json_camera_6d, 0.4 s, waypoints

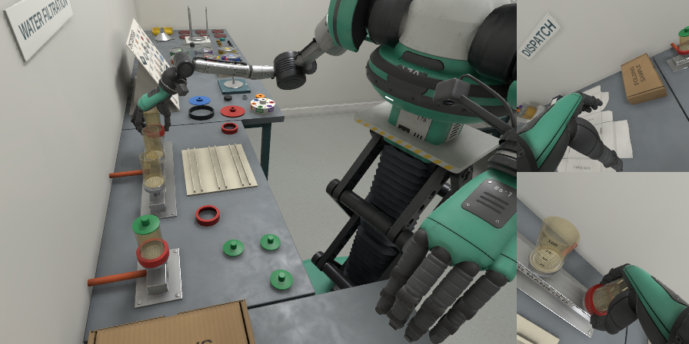R -321 -133 987, -8 75 65, -95 14 -28, 53, tips 13 12 124, 21 81 125, 4 80 125, -12 74 122, -27 77 109. L 180 119 349, -4 80 59, 82 -31 48, 96, tips 15 12 123, 21 -106 124, 4 -106 125, -13 -107 122, -28 -104 102. Camera 585, 3 -80 -60
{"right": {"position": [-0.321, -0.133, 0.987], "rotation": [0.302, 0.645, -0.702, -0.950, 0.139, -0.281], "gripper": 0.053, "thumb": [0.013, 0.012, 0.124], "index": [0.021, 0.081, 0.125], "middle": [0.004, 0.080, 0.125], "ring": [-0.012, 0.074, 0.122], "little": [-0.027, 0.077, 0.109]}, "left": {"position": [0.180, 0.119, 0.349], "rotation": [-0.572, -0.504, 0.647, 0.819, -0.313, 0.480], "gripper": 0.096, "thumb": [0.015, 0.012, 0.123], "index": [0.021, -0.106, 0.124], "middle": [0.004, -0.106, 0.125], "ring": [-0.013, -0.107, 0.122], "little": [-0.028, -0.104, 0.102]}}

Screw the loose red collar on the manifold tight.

{"right": {"position": [-0.325, -0.133, 0.985], "rotation": [-0.572, 0.540, -0.618, -0.821, -0.383, 0.425], "gripper": 0.038, "thumb": [0.016, 0.026, 0.123], "index": [0.021, 0.072, 0.124], "middle": [0.004, 0.075, 0.124], "ring": [-0.012, 0.075, 0.122], "little": [-0.027, 0.076, 0.109]}, "left": {"position": [0.180, 0.120, 0.348], "rotation": [-0.572, -0.505, 0.647, 0.819, -0.313, 0.480], "gripper": 0.096, "thumb": [0.015, 0.012, 0.123], "index": [0.021, -0.106, 0.124], "middle": [0.004, -0.106, 0.125], "ring": [-0.013, -0.107, 0.122], "little": [-0.028, -0.104, 0.102]}}
